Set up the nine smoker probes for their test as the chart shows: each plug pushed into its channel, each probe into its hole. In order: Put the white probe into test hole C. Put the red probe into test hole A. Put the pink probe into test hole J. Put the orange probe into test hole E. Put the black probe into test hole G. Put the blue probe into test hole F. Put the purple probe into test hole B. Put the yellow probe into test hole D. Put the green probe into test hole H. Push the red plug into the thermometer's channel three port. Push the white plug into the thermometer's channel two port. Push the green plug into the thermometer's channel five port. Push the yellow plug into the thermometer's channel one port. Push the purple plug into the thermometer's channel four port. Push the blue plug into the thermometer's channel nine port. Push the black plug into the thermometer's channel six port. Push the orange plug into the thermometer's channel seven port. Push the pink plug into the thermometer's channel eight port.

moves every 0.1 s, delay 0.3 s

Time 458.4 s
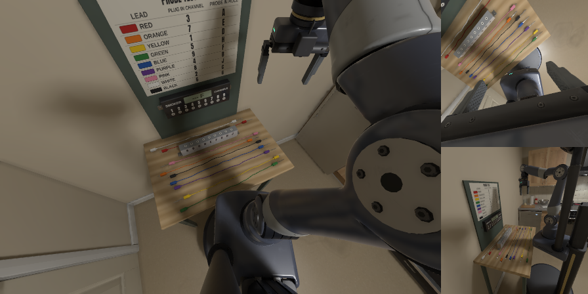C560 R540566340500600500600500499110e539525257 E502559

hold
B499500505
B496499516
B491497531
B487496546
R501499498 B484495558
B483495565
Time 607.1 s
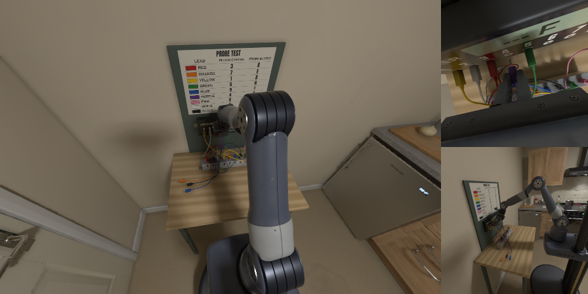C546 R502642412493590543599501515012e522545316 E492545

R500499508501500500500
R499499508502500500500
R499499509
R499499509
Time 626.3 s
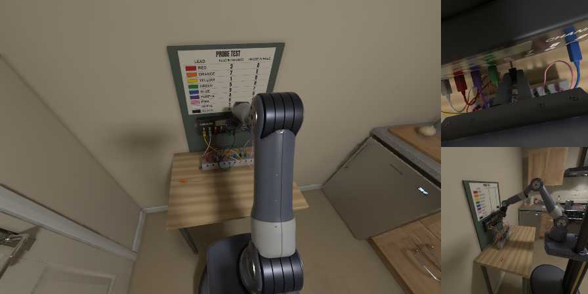C545 R518642419493590542599501515012e529548321 E492545

R501499497503500501500
R502499495
hold
hold
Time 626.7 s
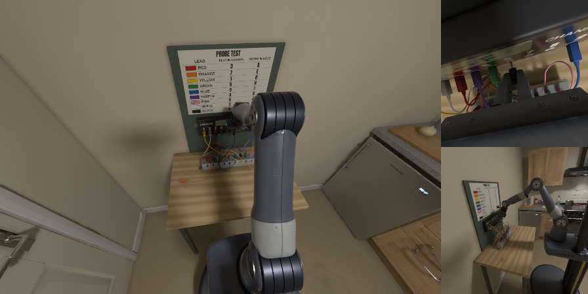C546 R518642418493589544599501515012e529547319 E492545

hold
hold
hold
R500499499
R499499499
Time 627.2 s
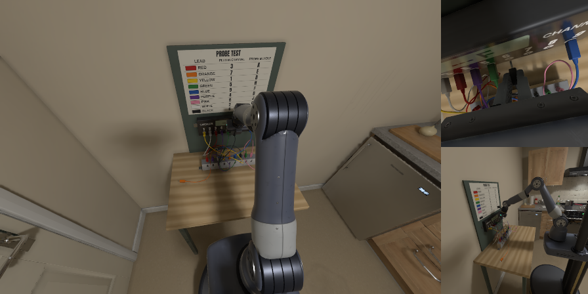C546 R518642417492589544599501515012e529546317 E492545

hold
hold
R501499499
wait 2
R501499499500500499500
R501498501
R500498506
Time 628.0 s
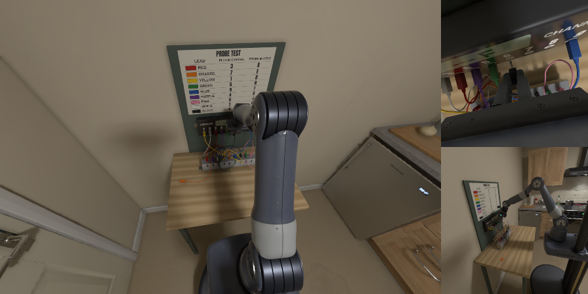C546 R518642417492589544599501515012e529546317 E492545

R500499507
R500500504
hold
hold
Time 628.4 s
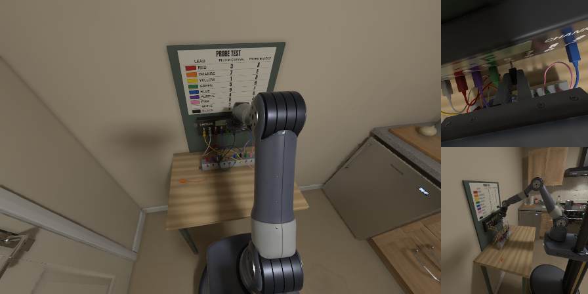C546 R518641418493589544599500515012e529546318 E492545

hold
R500499505502500500500
R500499509
R499499511
R499499511
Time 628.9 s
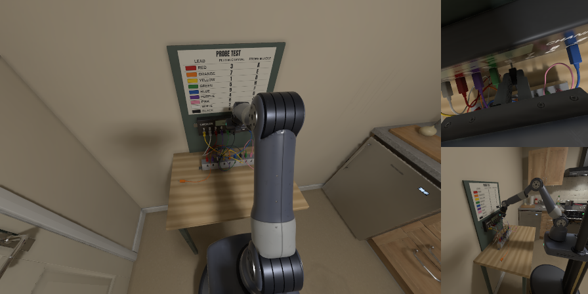C546 R518642419493590544599500515012e529547319 E492545

R500499510503500501500
R500499506504500501500
R501499502
R501499499502501500500
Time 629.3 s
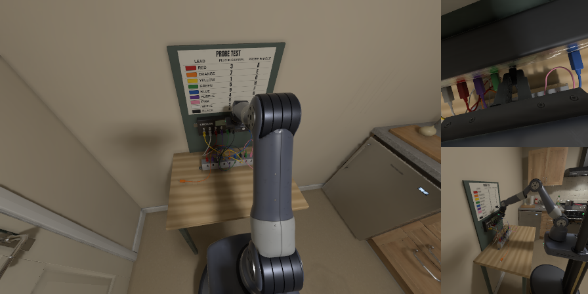C546 R517642422493590543599500515012e528549321 E492545

R501499498
R501499498500500500500
hold
hold
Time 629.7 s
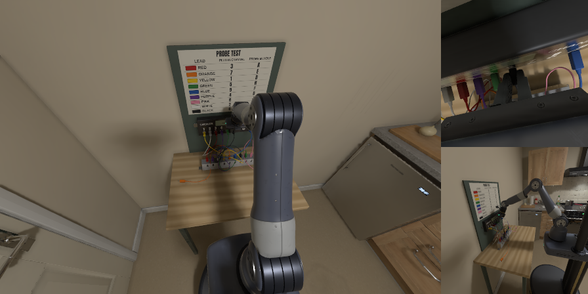C546 R518642421493589545599500515012e529548320 E492545

R501499499500500500510
R501499499500500500506
R501497498
R499486493500498500500
